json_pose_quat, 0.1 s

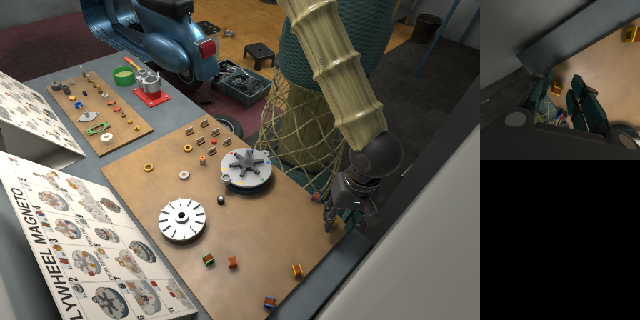R 687 262 65, 0 0 -100, 41 -91 0, 36. Base. Camera 1115 207 655, -60 -30 -74, -48 88 3
{"arm": {"position": [0.687, 0.262, 0.065], "rotation": [0.000, 0.978, 0.208, 0.002], "gripper": 0.036}, "base": [0.000, 0.000, 0.000]}

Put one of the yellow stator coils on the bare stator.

{"arm": {"position": [0.690, 0.260, 0.053], "rotation": [0.000, 0.987, 0.158, 0.002]}}
